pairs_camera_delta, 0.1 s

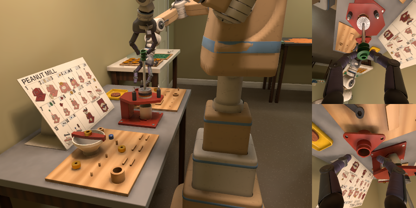R -80 -114 1247, -27 96 5, 72 24 -65, 64, tips 0 -40 146, 0 40 146. L -53 -219 984, -9 68 72, -96 12 -23, 27, tips 0 21 146, 0 -22 146. Base. Camera 478, -2 -93 -37

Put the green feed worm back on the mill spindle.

R: position x=+0 y=+0 z=+0 grip=+1 thumb thumb_x=+0 thumb_y=+0 thumb_z=+0 index index_x=+0 index_y=+0 index_z=+0 | L: position x=+0 y=+7 z=+3 grip=-15 thumb thumb_x=+0 thumb_y=-13 thumb_z=-5 index index_x=+0 index_y=+19 index_z=-7 | base forward=+0 left=+0 turn_left=+0.0
